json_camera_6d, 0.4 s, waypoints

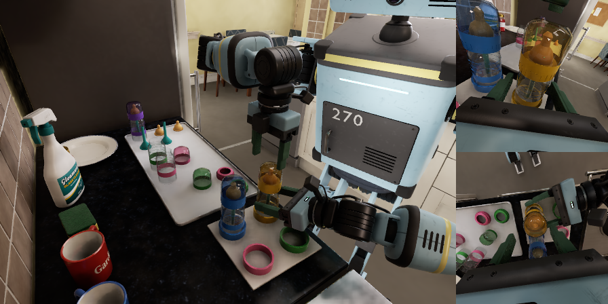R 95 10 620, -1 86 52, 61 41 -67, 70. L 104 117 677, -74 -11 67, 65 -40 65, 74. Base. Camera 516, 1 -86 -52
{"right": {"position": [0.095, 0.010, 0.620], "rotation": [0.790, -0.312, 0.527, 0.612, 0.412, -0.675], "gripper": 0.070}, "left": {"position": [0.104, 0.117, 0.677], "rotation": [-0.195, -0.911, -0.363, 0.647, -0.398, 0.650], "gripper": 0.074}, "base": [0.000, 0.000, 0.000]}

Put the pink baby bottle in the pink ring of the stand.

{"right": {"position": [-0.037, -0.013, 0.673], "rotation": [0.427, -0.465, 0.775, 0.904, 0.223, -0.364], "gripper": 0.070}, "left": {"position": [0.163, 0.118, 0.571], "rotation": [-0.265, -0.915, -0.303, 0.643, -0.402, 0.652], "gripper": 0.074}, "base": [0.000, 0.000, 0.000]}
